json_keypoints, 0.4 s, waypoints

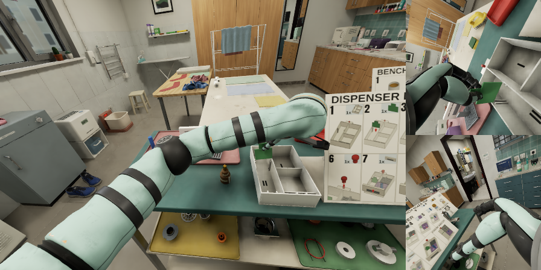R 297 -469 292, 83 39 -38, 42 -91 -1, 81, tips 13 -10 103, 18 89 104, 3 90 105. L 630 50 111, -2 33 -94, -98 -18 -4, 0, tips 12 -33 104, 20 -46 105, 5 -44 105. Base. Head 25 21. Camera 208 38 436, 73 40 -55, 42 -90 -11
{"right": {"points": [196.8, -516.1, 338.4, 275.8, -423.3, 293.0, 318.2, -514.5, 291.6], "thumb": [12.6, -10.3, 103.3], "index": [17.8, 89.0, 104.3], "middle": [3.4, 89.6, 105.3]}, "left": {"points": [632.0, 10.2, 224.8, 619.9, 47.8, 111.0, 639.6, 51.5, 111.9], "thumb": [12.5, -33.4, 103.9], "index": [20.0, -45.6, 104.9], "middle": [5.4, -44.0, 105.0]}, "base": [0.0, 0.0, 0.000], "head": [0.444, 0.369]}

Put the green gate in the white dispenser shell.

{"right": {"points": [196.5, -516.0, 338.5, 275.6, -423.2, 293.0, 318.0, -514.4, 291.8]}, "left": {"points": [633.7, 5.7, 219.4, 619.8, 49.3, 108.0, 639.7, 52.9, 108.8], "thumb": [11.9, -42.4, 100.8], "index": [19.1, -41.9, 103.3], "middle": [4.8, -38.3, 102.1]}, "head": [0.441, 0.369]}
